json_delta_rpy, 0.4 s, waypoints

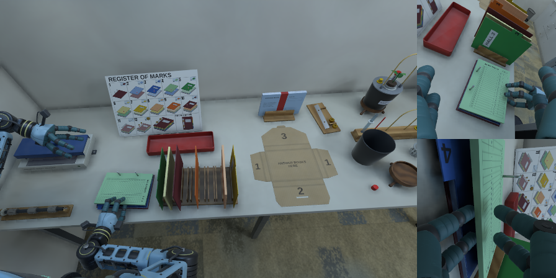R 402 -22 44, 91 0 -41, 41 0 91, 19, tips 18 -19 131, 19 16 130, -19 16 130, -19 -19 131. L 553 118 240, -1 -87 -49, -87 -24 43, 112, tips 19 66 131, 19 -66 131, -19 -66 131, -19 66 131. Base. Camera 106 -427 909, 58 6 -81, 6 -100 -3

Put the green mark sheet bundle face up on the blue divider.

{"right": {"position": {"x": -31.8, "y": -1.1, "z": 48.1}, "rotation": {"roll": -0.3, "pitch": -7.7, "yaw": 0.6}, "grip": 0.05, "thumb": {"thumb_x": 0.0, "thumb_y": 6.2, "thumb_z": -1.3}, "index": {"index_x": 0.0, "index_y": -8.2, "index_z": -2.2}, "middle": {"middle_x": 0.0, "middle_y": -7.7, "middle_z": -2.2}, "ring": {"ring_x": 0.0, "ring_y": 10.3, "ring_z": -2.8}}, "left": {"position": {"x": -0.3, "y": -0.2, "z": 0.1}, "rotation": {"roll": 0.2, "pitch": -0.1, "yaw": 0.5}}, "base": {"forward": 0.1, "left": 0.2, "turn_left": 0.0}}
